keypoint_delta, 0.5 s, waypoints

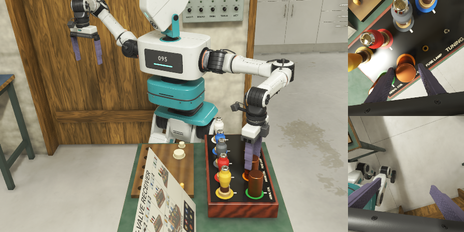R -443 579 1598, 0 100 0, -87 0 49, 128. L 250 777 1008, 0 100 0, 56 0 83, 63. Base. Camera 1724, -2 50 87, 100 5 0

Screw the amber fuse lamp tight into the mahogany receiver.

R500500501500499501500500501 L465417501514499492490500511 B500500500
